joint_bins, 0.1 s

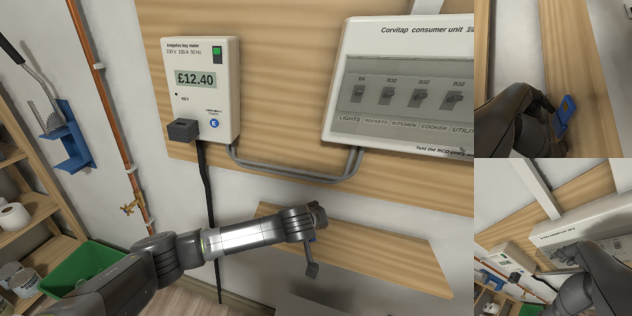R joints 102 51 -26 99 104 -90 92, 367 -183 564, -3 93 -38, 99 -1 -10, 96, tips 15 -12 123, 21 106 124, 4 106 125, -13 107 122, -28 104 102. L joints 56 14 -65 91 14 -69 -2, 581 -3 13, 53 36 -77, -56 83 0, 31, tips 15 -15 124, 15 -78 125, 6 -44 74, -10 -40 66, -21 -39 60. Torso joints 297. Camera 96 29 532, 79 30 -53, 34 -94 -1

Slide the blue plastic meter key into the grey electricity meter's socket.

128 128 128 128 128 128 128 255 128 128 128 128 128 128 128 128 128 128 128 128 128 128 128 128 128 128 128 128 128 128 77 128 126 128 128 130 128 128 128 128 128 128 128 128 128 128 128
